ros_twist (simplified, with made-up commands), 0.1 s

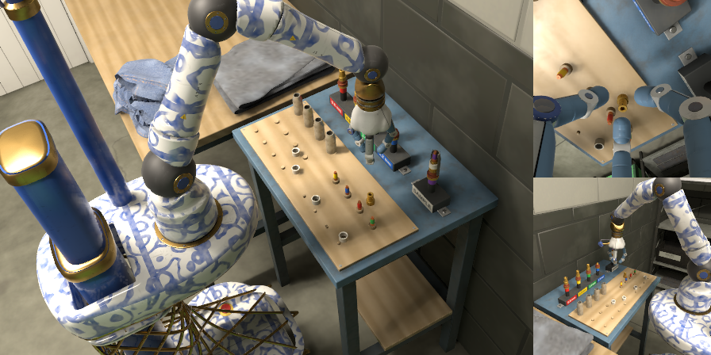R 502 -77 115, 0 0 -100, 37 -93 0, 29, tips 0 -23 147, 19 11 146, -20 11 146. Base. Camera 1 -877 1101, 19 65 -74, 89 -43 -14

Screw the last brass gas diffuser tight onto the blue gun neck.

twist: {linear: {x: -0.087, y: -0.120, z: -0.123}, angular: {x: 0.00, y: 0.01, z: 1.29}}
gripper: {position: 0.029}
thumb: {thumb_x: 0.000, thumb_y: 0.000, thumb_z: 0.000}
index: {index_x: 0.000, index_y: 0.000, index_z: 0.000}
middle: {middle_x: 0.000, middle_y: 0.000, middle_z: 0.000}
cmd_vel: {linear: {x: 0.000, y: 0.000}, angular: {z: 0.00}}
